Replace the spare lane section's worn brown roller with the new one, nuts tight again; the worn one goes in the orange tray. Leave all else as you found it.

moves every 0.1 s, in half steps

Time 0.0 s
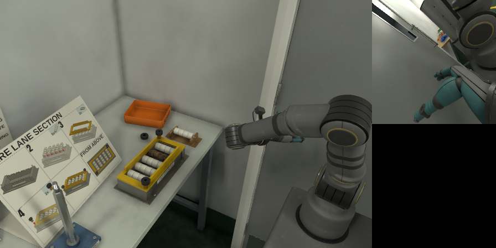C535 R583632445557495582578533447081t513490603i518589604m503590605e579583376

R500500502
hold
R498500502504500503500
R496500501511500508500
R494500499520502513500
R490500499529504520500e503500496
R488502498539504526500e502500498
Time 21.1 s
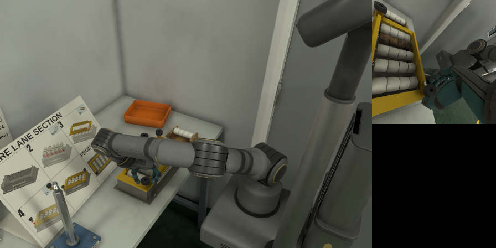C535 R467680426500600501598500520035t513516604i520563606m506563605e511618386

R500500502498494500500
R500500502500484500500t500504500i500494500
R500500502500472502500t500504500i500494499m500495500e515488492
R502498502500452502500i500494499m500496500
R502498502500432500500t500499500i500499500m500495500
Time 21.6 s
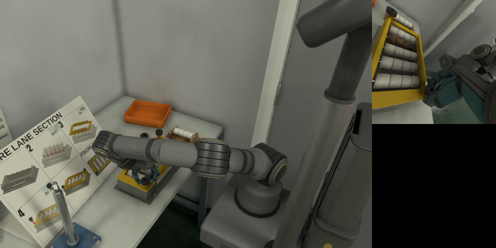C535 R467680427500600500594500533025t513519605i520556605m506557605e513617384

R500498502500404500500t500504499i499498499m500499499
R500498502500384500500t500512497i499495498m499497498e575450466
R500498502500372500500t501519495i499491497m499494497
R500498502502366500500t501519495i499490498m500493498e602428492
R500498502502364500500m500492498
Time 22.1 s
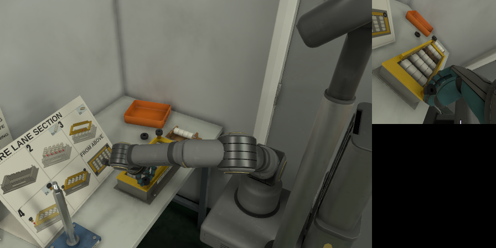C535 R467680427500600499542500591022t513521604i520556605m505556604e528607379

R500498502502364500500
R500498502500366500500i498490497e595424560
R500498502500366500500m500494497
R500498502500366500500
R500498502500370502500
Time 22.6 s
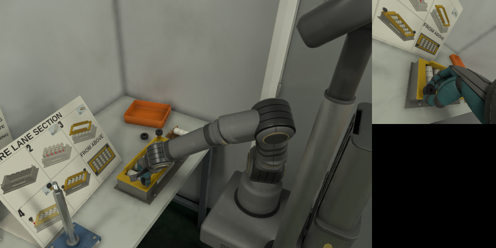C535 R467680427500600500448500585022t514521604i520555605m505555605e547591391

R500500500500390502500
R500500500498414500500
R500500500500434500500
R500500502500442500500t499512497i499492498m500496499
R500500502500444500500
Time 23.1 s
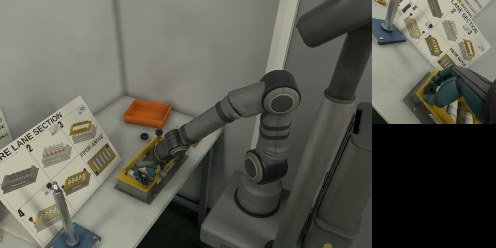C535 R467680426500600500407500537022t513522604i520556605m505556605e554586410

R500500502500448500500
R501500504500450500500m500495498
R501500504500452500500
R499500504500452500500t501513496i499491497m500494497
R500500502500452500500t501515495i499490497m500493497
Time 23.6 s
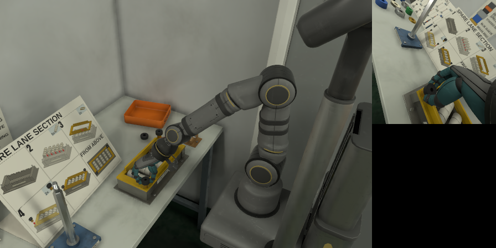C535 R467680427500600500400500498022t513522604i520556605m505556605e553585417

R500500502500434500500t501517495i499489497m500492497
R500500502500406500500
R500498502500382502500i498489497
R500498502500368502500
R500498502498364502500
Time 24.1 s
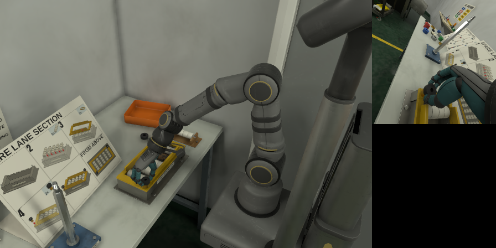C535 R467680426500600500420500440022t512521604i520556605m505556604e545587423

R500500502500364500500
R500500502500364500500
R502500502500364500500
R502500502500364498500
R502500502500364498500
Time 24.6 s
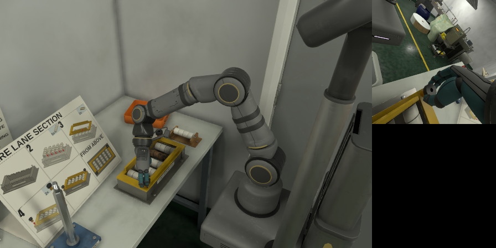C535 R467680426499600500504500400022t513521604i520555605m505556604e528595432

R500500502500364498500
R500498502500364500500
R500498502500376500500
R500498502502394500500
R500498502502426500500
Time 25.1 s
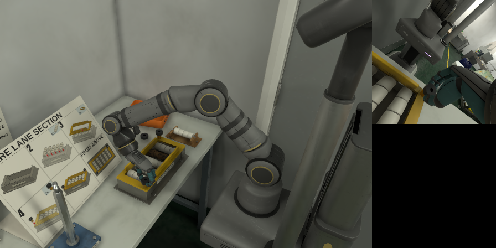C535 R467680426500600499582500443022t513521604i520555605m505555604e515604432

R500498502502458500500
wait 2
Rt501512497i499493498m500497499
hold
Rt501509498i499495499
R502500502500502500500t500503500i500498500m500499500
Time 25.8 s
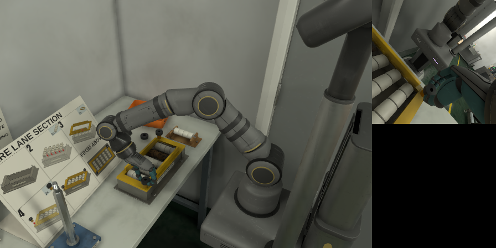C535 R466680426500600500591500459023t513521604i520556606m505556605e514605431

R502500502500506500500t500499500i499500500m500500499
R502500502500516500500t500499500i500501500m500501500
R500500502500530500500t500498500i500502500m500502500
R500500502500550500500t500498500i500503500m500502500
R500500502500572500500t500495500i500506500m500505500
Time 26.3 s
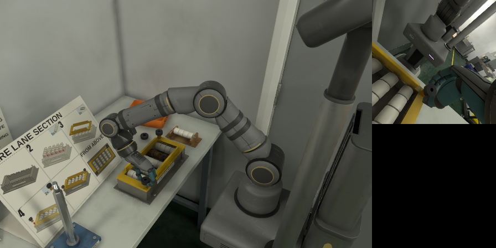C535 R466680426500600500581500442028t512518605i520559606m505559605e515604432

R502498502500596500500t500496500
R502498502500616500500t500498500
R502498502498628500500
R500498502498634500500
R500498502498636502500
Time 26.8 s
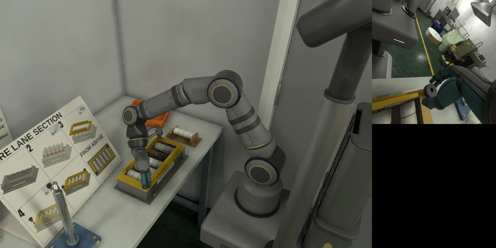C535 R466680427500600500510500400035t512515604i520563606m505562605e525597434

R500498502500636502500
R502498502500636500500
R502498502500634500500m500501501
R502498502500634500500
R502500502500630500500
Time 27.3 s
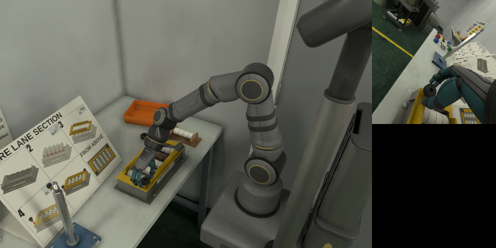C535 R466680427500600500423500436036t512515604i520563606m505563606e542588425

R502500502500616500500
R502500502500600500500
R500500502502588500500
R500498502502574500500
R498498500500562502500
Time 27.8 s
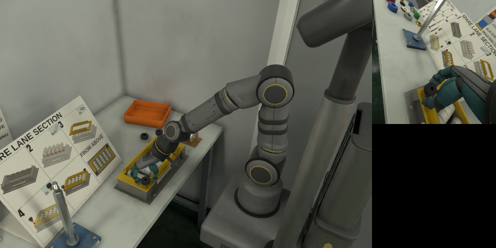C535 R467680427501600500400501499036t512515604i520563606m505564606e553585417

R498496500500552502500
R498498500500548502500
R498498500500548502500e499502464
R498498502500552502500
R498498502500564500500
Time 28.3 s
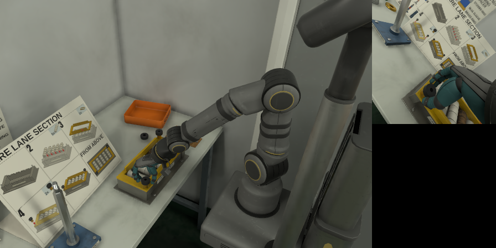C535 R467680427500600500406500535036t512515604i520563606m505564606e554585411

R500498502500576500500e482514417
R500500502500588500500
R500500502500604500500
R500502500500618500500
R500502500500630500500
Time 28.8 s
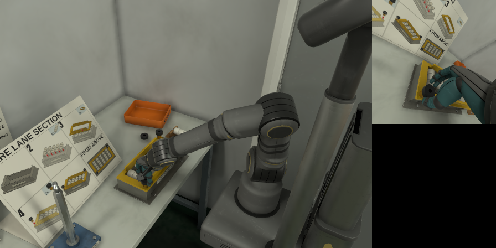C535 R466679427500600500451500587036t512515604i520564606m505564606e548591391

R500504498500634500500
R500504498498634500500
R500502500498634500500
R500500500498634500500e397574487
R500500502498634498500
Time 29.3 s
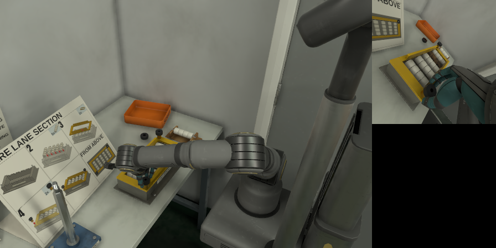C535 R466680426499600500545500589036t512515605i520564606m505564606e530607377

R500500502498634498500
R502498502498630500500e413546546
R500496502500614500500
R502496502500590500500
R499496504498556500500
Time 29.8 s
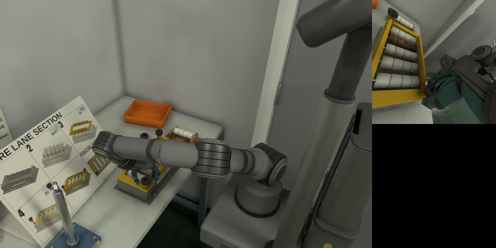C535 R467680426500600501596500527036t512515605i520564606m505564606e513617384

hold
hold
hold
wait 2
R502498502500498500500t500504500i500495500m500496500
R502498502500494500500t500505500i500494500m500494500
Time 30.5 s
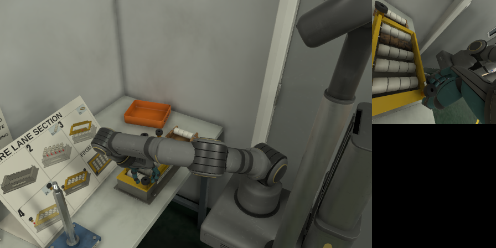C535 R466680427500600500598500520035t512516605i520563606m505563606e511618386

R502498500500484500500t500505500i500493500
R502500500500472500500t500505500i500493500m500494500
R502500502500452500500t500499500i500493500m500494500e525482481
R500500502500432500500t500499500i500499500m500494500
R500498502500406500500t500508498i499495498m500497498
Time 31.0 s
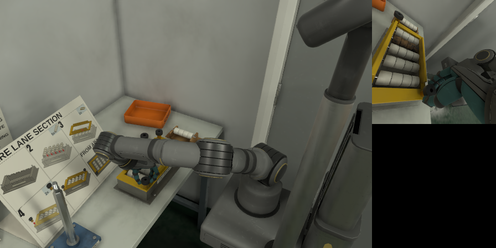C535 R467680427500600500590500543025t513518605i521555606m505555606e514615383

R498498502500384500500t501516496i499493497m500495497e577450467
R498498502502370500500t502521494i498489496m500491495
R500498502502364500500t502519495e604428493
R500498502502364500500i498489497
R500498502500364500500
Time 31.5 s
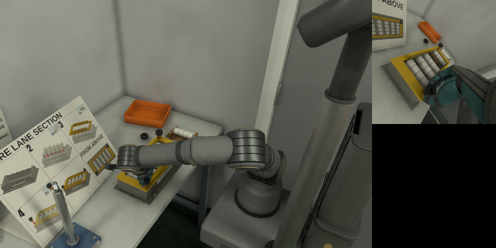C535 R467680427500600500514500599022t512521604i520555605m506555605e537600381

R500498502500366500500
R500496502500366500500e587426585
R498496500500366502500
R500498500500368502500
R500500498500390500500
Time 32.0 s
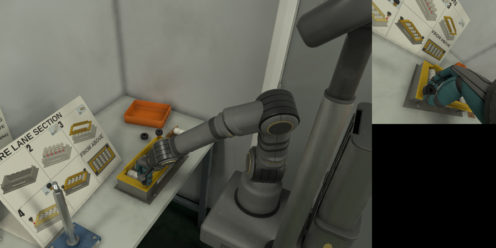C535 R467680427500600500433500574022t513521604i520555606m506555605e550589396

R500500498500414500500e526478587
R500500500500432500500
R500498500500440500500
R500500500500444500500
R500500500500448500500
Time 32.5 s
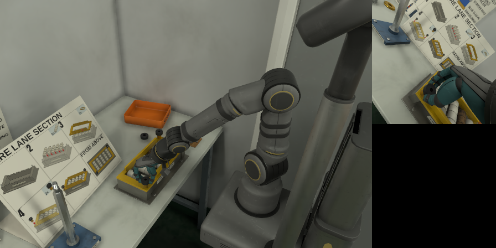C535 R467680427500600500404500528022t513522604i520556606m506555605e554585412

R502500502500450500500
R502500502498452500500
R502500500498452500500
R500500500498448500500
R500498498498426500500t499517495i498487496m499491497
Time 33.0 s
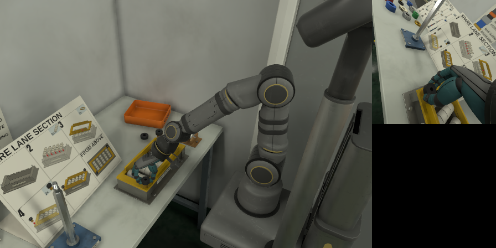C535 R467680427501600501400501493021t514522604i520557606m506556605e553585417

R500498498498398500500
R500498500496376501500
R500498500496368501500
R500498502496366501500
R500498502498364500500
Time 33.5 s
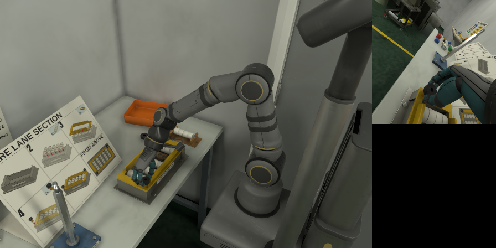C535 R467680427500600501437501422021t512522604i520556606m505556605e540588425

R500498502498364500500
R500498502498364500500
R500498502498366500500
R500498502498364498500
R500498502498366498500
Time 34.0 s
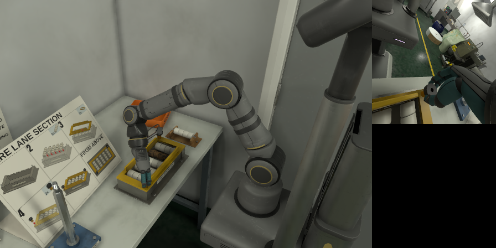C535 R467680427499600501530501405021t511522604i520556605m505556605e524598432

R500498502498366498500
R500498502498382500500t503518494
R500498502500402500500
R500498502500438500500
R500498502500468500500
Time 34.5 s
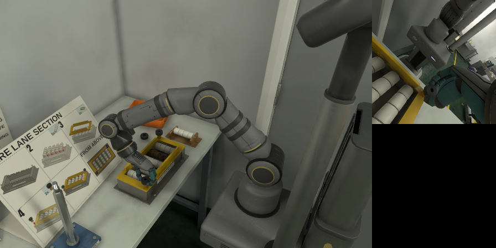C535 R467680427500600500589500455021t511521604i520555605m505555605e514605431

hold
hold
hold
R500498502500504500500t502510498i499494499m500496499
R500498502500508500500t500501500i500499500m500499500
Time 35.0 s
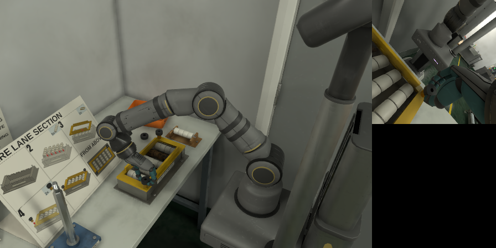C535 R467680427500600501591500459022t511521604i520555606m505555605e514605430

R500498502498516500500t500499500i500501500m500501500
R500498502498528500500t500499500i500502500m500502500
R500496502498550502500t500499500i500502500m500502500
R500494502500572502500t500498500i500503500m500503500
R500494502500596502500t501495500i500506500m500506500
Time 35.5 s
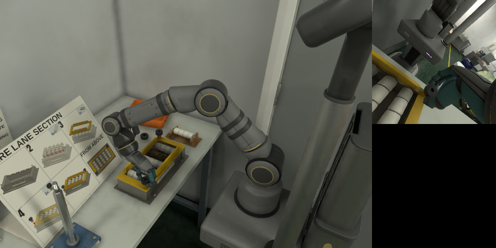C535 R467680427500600500575501434028t511518604i520558606m505558605e516604432

R500496502500616500500t502495500
R500496500498628500500t502498500
R500496500498634500500m501501500
R500496502498636502500
R500496502500636502500
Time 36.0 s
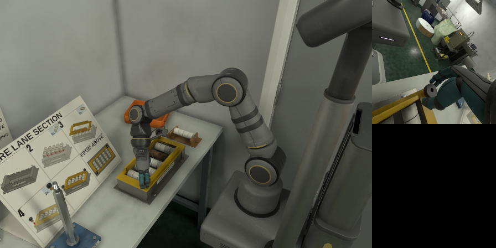C535 R467680426500600500492500400036t513515604i520563606m506563605e528595433

R500496502500636500500
R500498502500634500500
R500498502498634500500
R502498502500632502500
R502498502500618502500
